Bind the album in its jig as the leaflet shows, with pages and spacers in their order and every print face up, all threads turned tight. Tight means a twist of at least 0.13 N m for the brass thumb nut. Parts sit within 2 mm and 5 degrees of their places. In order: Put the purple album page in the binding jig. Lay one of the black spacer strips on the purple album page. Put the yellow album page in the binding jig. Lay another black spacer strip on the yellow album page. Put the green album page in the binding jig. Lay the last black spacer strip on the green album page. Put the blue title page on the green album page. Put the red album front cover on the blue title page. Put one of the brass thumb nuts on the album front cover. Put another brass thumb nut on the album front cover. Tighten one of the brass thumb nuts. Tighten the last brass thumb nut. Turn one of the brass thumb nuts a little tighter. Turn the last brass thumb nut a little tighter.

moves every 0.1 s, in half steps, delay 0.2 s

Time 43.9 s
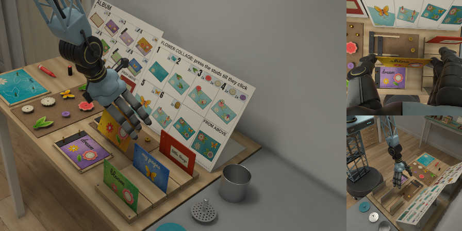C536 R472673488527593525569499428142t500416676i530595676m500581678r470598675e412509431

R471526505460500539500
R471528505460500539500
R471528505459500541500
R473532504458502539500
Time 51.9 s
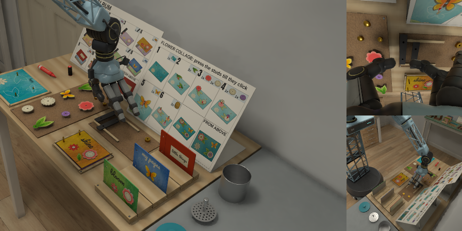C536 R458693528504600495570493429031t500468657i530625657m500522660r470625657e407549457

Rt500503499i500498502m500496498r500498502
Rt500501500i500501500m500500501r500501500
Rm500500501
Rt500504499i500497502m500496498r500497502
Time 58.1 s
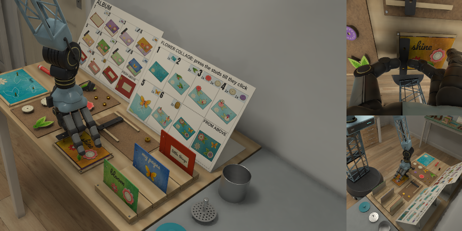C536 R433700492504600495569494428014t500479658i530610668m500517661r470613667e401528452

R500516500
R500514500
R500510500
hold
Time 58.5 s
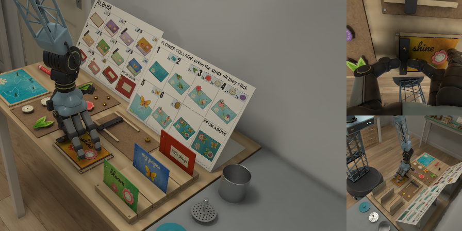C536 R433703492504600495569494428014t500479658i530610668m500517661r470613667e402531453

hold
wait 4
Rt500501500m500498499r500502499
Rt500499500m500499500r500501500
Rm500501500
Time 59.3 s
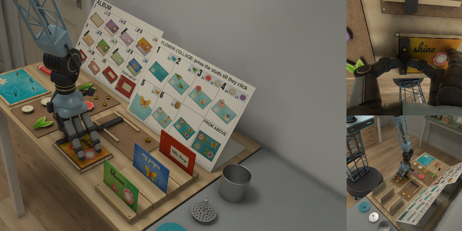C536 R433704492504600495569494428014t500479658i530610668m500517661r470613667e402531453

Rt500499500
Rt500498500i500503498m500504500r500502499
Rt500497500i500508494m500504500r500507494
Rt500498500i500511492
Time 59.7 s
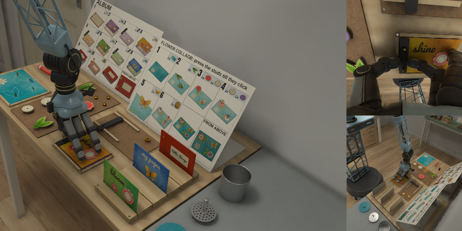C536 R433704492504600495569494428016t500478658i530610668m500518661r470613667e402531453

Ri500510493m500502499r500509492
Ri500507495r500507494
Ri500504497
Rr500503498
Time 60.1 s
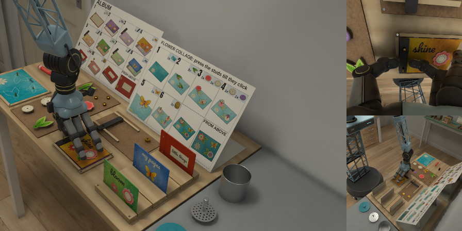C536 R433704492504600495569494428021t500476658i530623659m500521660r470622659e402531453

Ri500501499
Rt500501500
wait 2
R499476497t500496500i500502498m500504500
R499450496501500498500t500493500m500507500
R500426487506500494500t500489500m500510500
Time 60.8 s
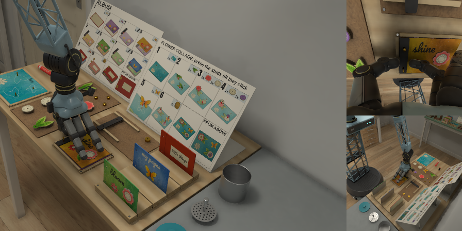C536 R433704492504600495569494428021t500477658i530623659m500521660r470625657e402530453

R499420478512498489500t500488501m500511501
R502418469518498483500t500488506i500503497m500512506
R502418463521498480500t500488511m500512511
R501422458524500478500t500489514m500510514
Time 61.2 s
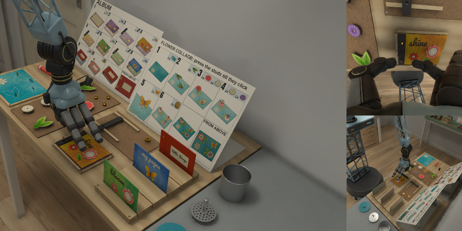C536 R433690490509600501570494428043t500466659i530623659m500532660r470625657e395514447

R504426455524500478500t500489512m500508511
R512436445522500478500t500489508m500511508
R519448437521498480500t500489504m500512504
R529470425521498480500t500489501m500512502e487476483
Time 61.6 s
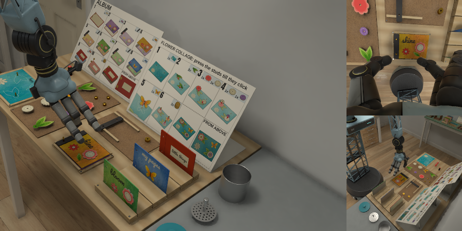C536 R435674481524595518569496428071t500452673i530622659m500546675r470625657e385498440

R538488418521500482500t500489500m500512500e507496492
R540500418518500483500t500488500m500512500
R542506419516500484500t500488500m500512500
R544508418516500484500t500487500m500512500
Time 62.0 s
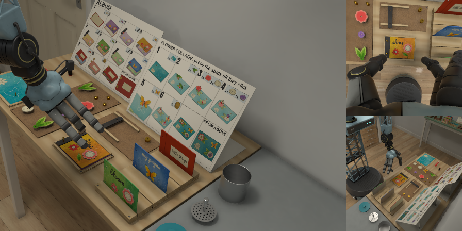C536 R441668467536588532570497428099t500438676i530622659m500560678r470625657e386496437

R545510416518500485500t500485499m500511499e565536496
R544508418518500485500t500487499m500511499
R542510417518500485500t500488500m500511500
R542510417518500485500t500487500m500512500
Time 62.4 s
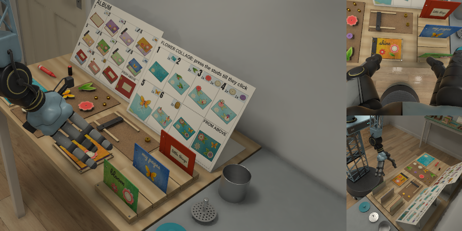C536 R450669450545579541570498428127t500424676i530622659m500574678r470625657e398502435

R542510417518500485500m500511500e586562482
R543508421518500485500e585564480
R539508427515500486500t500496500e580564476
R533508437515500488500
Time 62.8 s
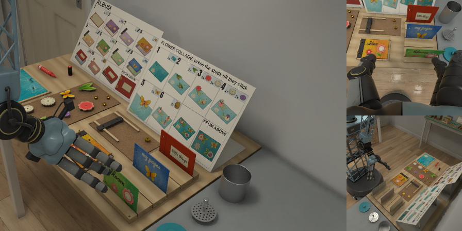C536 R458670434552569550570499428152t500410676i530622659m500589678r470625657e415513431

R528508448512498489500
R521504463509498492500
R513502475506500496500
R507502485505500497500
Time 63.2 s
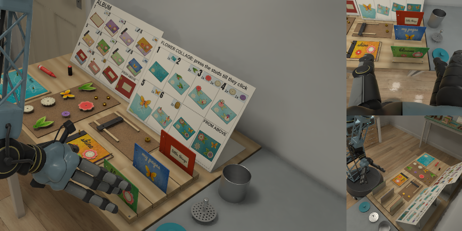C536 R464671423557561555570500429152t500407676i530622659m500591678r470625657e425521427

R505502491
R504500495
hold
hold
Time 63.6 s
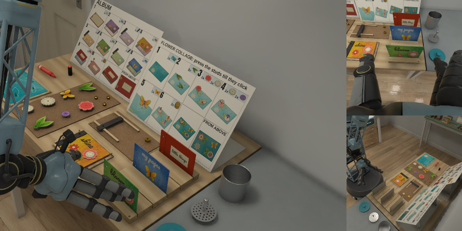C536 R466671419558558558570500429152t500407676i530622659m500591678r470625657e430525423

hold
hold
R514512515
R528522530e496520518
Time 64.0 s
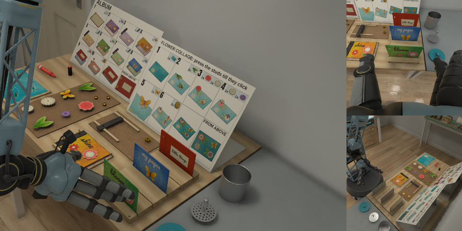C536 R466671419558558558570500429152t500407676i530622659m500591678r470625657e430525423

R537532540
R537534540
R535532535
R532528530
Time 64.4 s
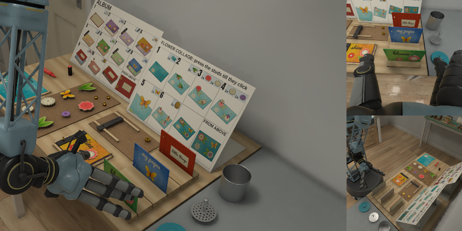C536 R473677426558557558571501429152t500407676i530622659m500591678r470625657e430529427

R523524525
R517518518
R510508509
hold
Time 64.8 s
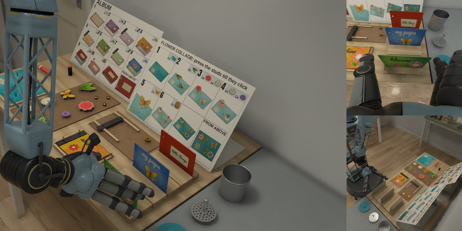C536 R478682431558558558570500429152t500407676i530622659m500591678r470625657e431533428

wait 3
Rt500504500i500502498m500496500
R500500500501500498500t500507500m500492500
Rt500510499m500490500
Rt500503499m500495500
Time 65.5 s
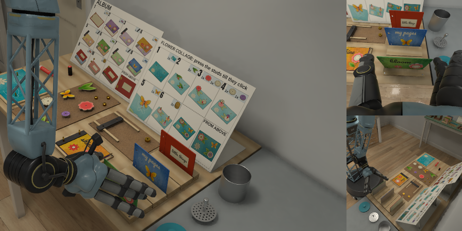C536 R479682431558558558570500429152t500409677i530622659m500588678r470625657e431533428

Rm500499500
Rt500500501i500502498m500494502r500499501
Rt500505502i500498501m500489503r500495504
Ri500494505m500490503r500491507
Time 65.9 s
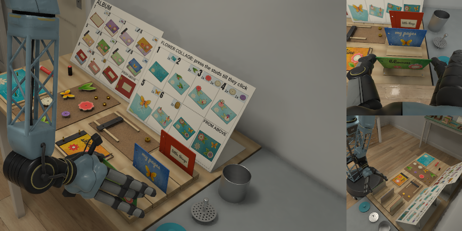C536 R479682431558557558570500429147t500413676i530621660m500583678r470625657e431533428

Rt500508502i500492506m500491502r500492507
Ri500494504r500492506
Ri500495503r500492506
Ri500499501r500492506
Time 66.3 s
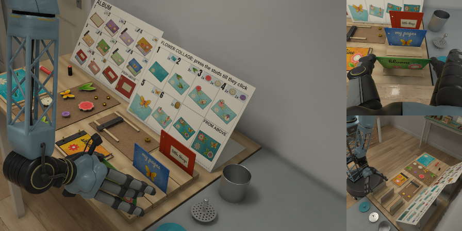C536 R479682431558557558570500429144t500414676i530612667m500581679r470617664e431533428

Rt500506502i500502499m500490502r500492505
R500496500t500507502m500488502
R501482498t500512503i500503498m500481503r500499501e488482504
R501462498t500513504i500501499m500480504r500497502
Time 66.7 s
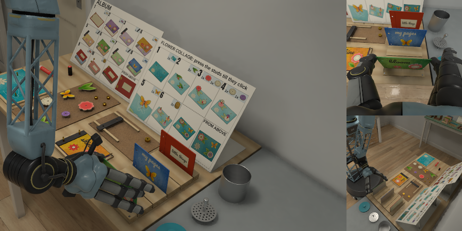C536 R479682431558557558570500429144t500415676i530607671m500581678r470607671e431533428

R497440503497500503500t500514504
R493432515494500506500r500500499
R480446534484500516500i500497502m500480503
R467468554475500523500i500495503e415404510
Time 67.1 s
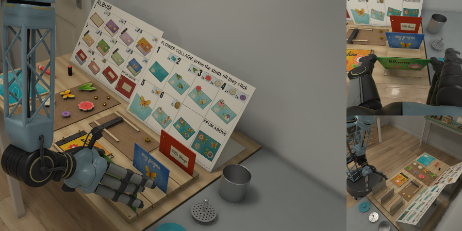C536 R479676431558558557570500429142t500415676i530608670m500580678r470602674e428526427

R461482567472500529500e406414517
R460488569469500530500e411428515
R461492567468500532500e432438496
R462492563469500530500i500498501e462446475
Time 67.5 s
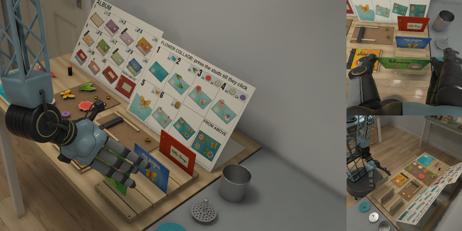C536 R472668442547575547570500429142t500415677i530604673m500580678r470601674e409504429

R470494553473500525500
R475496542479500520500
R479498539481500519500
R479498537482500517500i500498501
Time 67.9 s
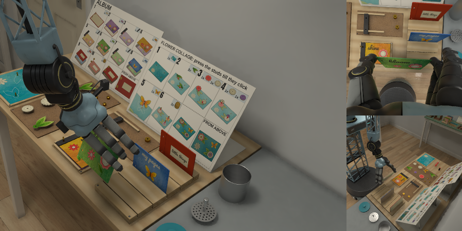C536 R465667453532589531570500428142t500415677i530602673m500581678r470601674e404496424

R482496541482498517500
R482502542480498521500e581518428
R483508545477500524500e581536445
R482514547477500526500e567548476
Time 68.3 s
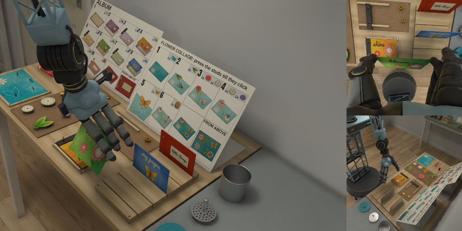C536 R460667460523595521570499429142t500415677i530601674m500581678r470601674e411495415

R483522551474500529500e553562511
R486534554468502534500e543584548
R490544556463502536500e529604577
R493548554463500536500e515616594
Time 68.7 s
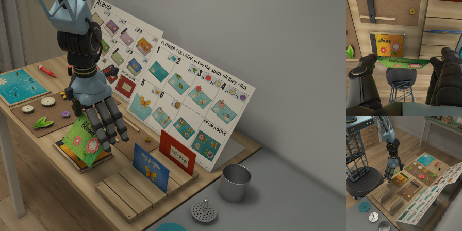C536 R457671470504600501570498428142t500415677i530600674m500581678r470601674e425508414

R492544550466500533500e502618597
R493542546468500532500e492620594
R494540542470500528500e488624587
R496538539473500525500e487628578
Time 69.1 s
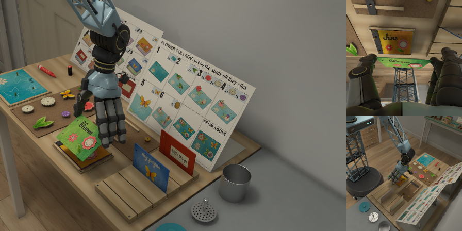C536 R455678479483596479570497428142t500415677i530600674m500581678r470601674e427525427

R495534534475500523500e488628563
R497530528477500520500
R497524522482500515500
R498518512489500509500
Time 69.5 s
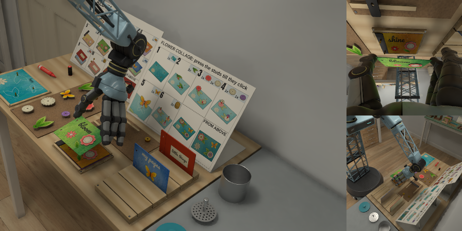C536 R453686487464584460570497429142t500415677i530600674m500581678r470601674e425556445

R499508504494500504500
hold
hold
hold
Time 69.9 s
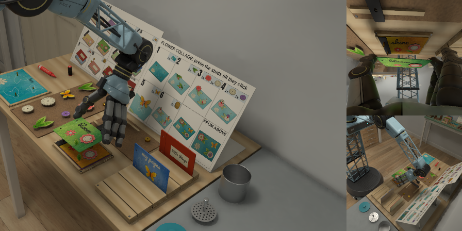C536 R453689490459579454570496429142t500415677i530600674m500581678r470601674e424566447

hold
hold
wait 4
R503520503504502499500
R507540504508502501500
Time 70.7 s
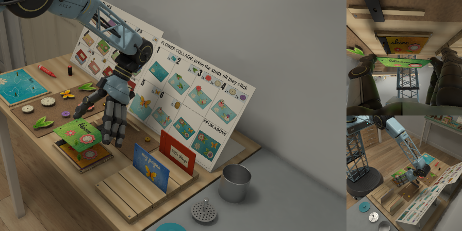C536 R453689490459579454570495429142t500415677i530600674m500581678r470601674e424566447

R508546503508502501500
R505534504
R501522503503502499500
R500516500
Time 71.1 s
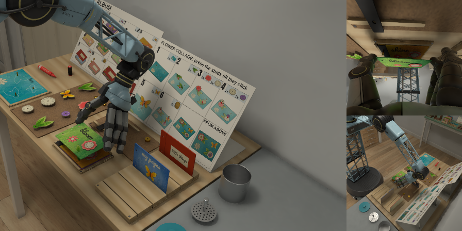C536 R454697490458581458569499428142t500415677i530600674m500581678r470601674e426571446

R501514498
R500514500
R500514500
R500514500
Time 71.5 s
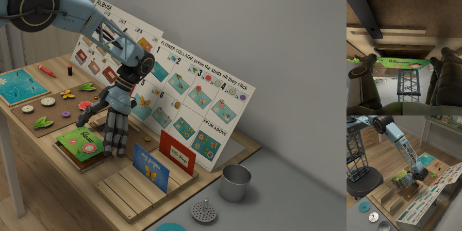C536 R454700490458581459569499428142t500415677i530600674m500581678r470601674e426574447

R500508500
hold
hold
hold
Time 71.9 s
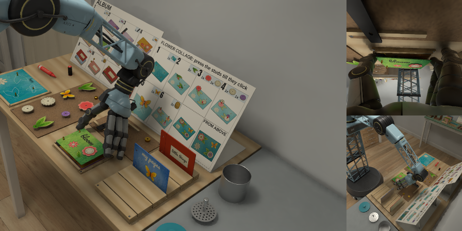C536 R454702490458581459569499428142t500415677i530600674m500581678r470601674e426575447

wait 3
Rt500506501m500490502r500503498
Rt500501500m500500501r500501500
Rt500499500m500501500
hold
Rt500499500m500499500
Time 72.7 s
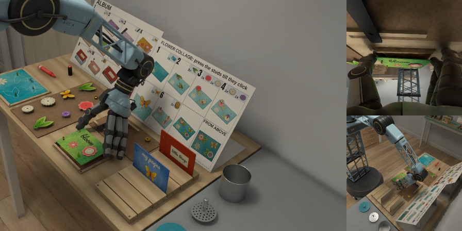C536 R454702490458581459569499428145t500415676i530600674m500583678r470601675e426575447

Rt500499500i500502499m500501500
Rt500495500i500506497m500506500r500505497
Rt500494500i500514491m500508500r500513491
Ri500513491m500505500r500515489
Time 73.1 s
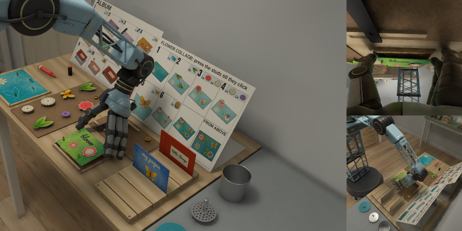C536 R454702490458581459569499428148t500413676i530601674m500584678r470602674e426575447

Rt500499500i500511492m500500501r500511492
Rt500502500i500512490r500511491
Ri500510492m500499500r500509493
Rr500507494
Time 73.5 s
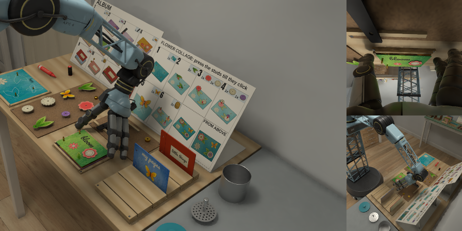C536 R454702490458581459569499428152t500407676i530615665m500590678r470616664e426575447

Ri500504497
hold
R500496500t500501500m500498500r500501499
R500482500t500505500m500494500
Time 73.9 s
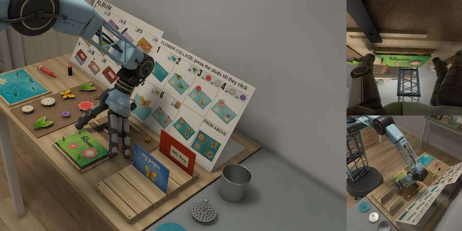C536 R454702490458581459569499428152t500409676i530625657m500589678r470624657e426575447

R500466500t500508500m500491500
R500452500t500510500m500490500
R500452500t500510500m500490500
R503462509503500497500t500509500m500490500
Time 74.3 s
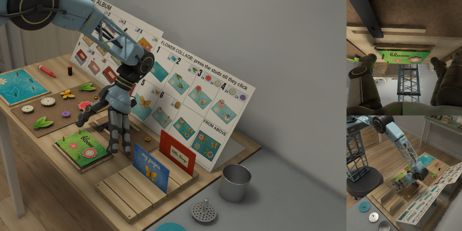C536 R454696490458581459569499428140t500417676i530625657m500580678r470625657e426570446

R504476518506498494500t500507500m500489500
R507486530510498489500t500506499m500489500
R510496535513498485500t500506499m500488500
R511502542514498482500t500507499m500488500
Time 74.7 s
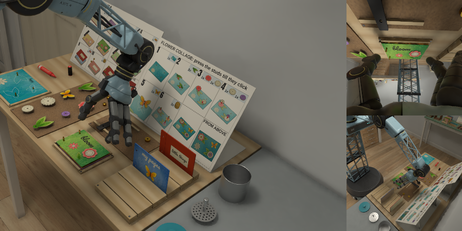C536 R455690494462584462569499428118t500426677i530625657m500567678r470625657e424563447

R515504545517498480500t500508500m500488500
R512506546517500480500t500508500m500488500e490476505
R512506546517500480500t500509500m500489498
R513506542516498482500t500509500m500488493
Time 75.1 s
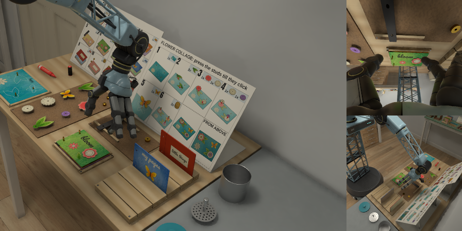C536 R458691503474592471570498429096t500434676i530625657m500553678r470625657e422558448

R510506539516498482500t500510500m500489488
R508506534517498480500t500510500m500489484
R509502530517498480500t500510500m500490489
R506502525517498480500t500509497m500490493
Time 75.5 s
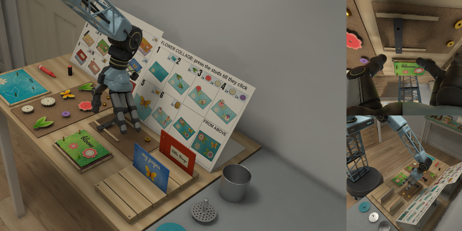C536 R460693511486597481570497429071t500444676i530625657m500537666r470625657e419554450

R506504521514500482500t500510492m500490498
R503502516514500484500t500511487m500494499
R503502511513498485500t500511484m500495500
R501500509510498489500t500510488m500496500
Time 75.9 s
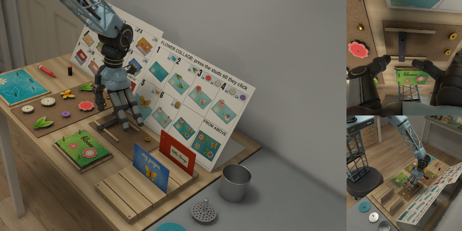C536 R462693516498600491571495429046t500457670i530625657m500526660r470625657e415547451

R502500507507500492500t500509493
Rt500507498
Rt500506500
Rt500506501
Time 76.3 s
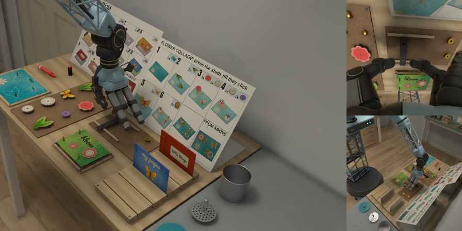C536 R462694518504600496571495429031t500468657i530625657m500523660r470625657e413544451

Rt500501501
Rt500503499i500499501m500495498r500498502
Rt500501500i500500499m500499500r500500499
Rr500500499
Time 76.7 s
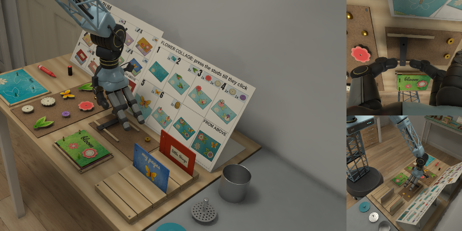C536 R463694518504600496571495429026t500472658i530625657m500522660r470625657e413544451

Rt500504499i500499501m500495498r500498502
Rt500501501i500503497m500502501r500501499
Rt500502501i500503497m500502501
Rt500501501i500504496
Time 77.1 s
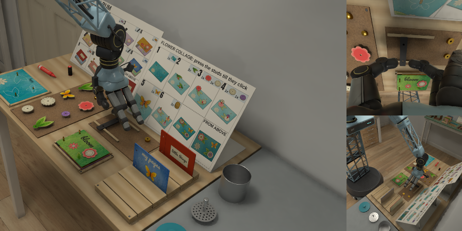C536 R463694518504600496571495429020t500475657i530621660m500518658r470625657e413544451

R498512499i500505496
R498536499i500503497r500503497
R499554497i500504496r500503497
R501552498i500501499r500503497
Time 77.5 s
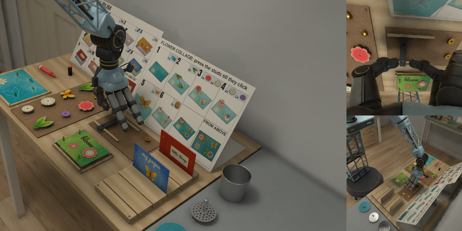C536 R462696518504600496571495429023t500475658i530623658m500522660r470619662e413546452

R502536501r500503497
R500526500r500503497
R500516500r500503497
Rr500504496
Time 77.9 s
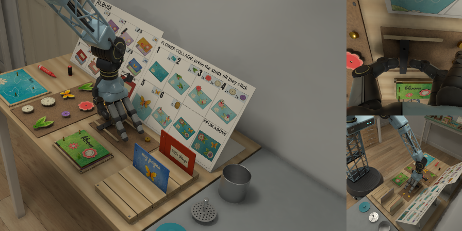C536 R462705518504600496571495429023t500475658i530625657m500522660r470617664e414553453

R500500500
Rr500506495
hold
Rt500502500m500498500r500509492
Rt500505500m500495500
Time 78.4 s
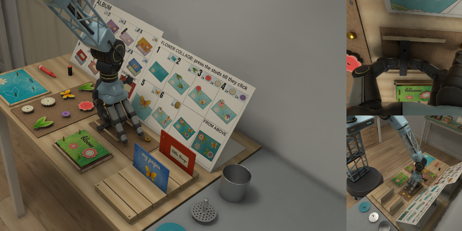C536 R462706518504600496571495429023t500475658i530625657m500522660r470616664e414554454

hold
Rt500505500m500495500
Rt500504500m500495500
Rt500499499m500499499
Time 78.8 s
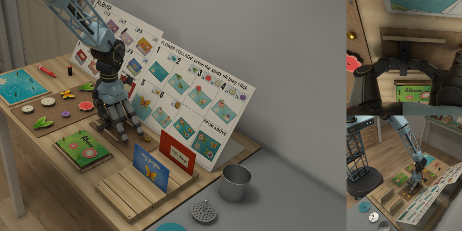C536 R462706518504600496571495429016t500479658i530625657m500518660r470620661e414554453

Rt500500498i500496503m500496497r500503498
Ri500494505r500500499
Rt500502499i500493506m500496499r500498501
Rt500503499i500493506r500496503
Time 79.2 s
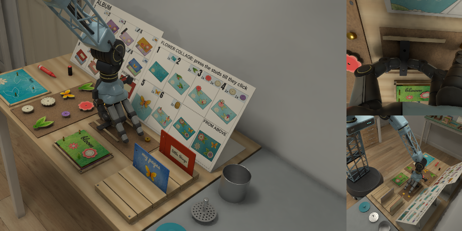C536 R462706518504600496571495429015t500479658i530622659m500517660r470621660e414554453

Ri500493505r500494505
Ri500496503r500494505
Ri500497502m500496498r500494505
Ri500497502r500496502
